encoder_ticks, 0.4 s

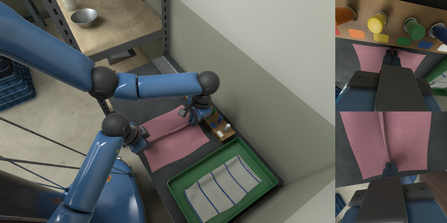R joints -47 -6 110 -11 -90 38, 360 25 17, 29 5 -95, 13 -99 -1, 4. L joints -17 32 59 3 -98 25, 570 52 15, -13 -2 -99, 13 -99 0, 7. Torso joints 691. Base. Camera 340 -272 695, 19 51 -84, 93 -37 -1
1513,1979,3297,1928,1024,2481,4,1853,2415,2715,2082,938,2333,7,691,0,0,2048

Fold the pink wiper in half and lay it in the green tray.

1513,1979,3314,1928,1007,2478,6,1857,2398,2765,2092,922,2336,2,691,0,0,2048
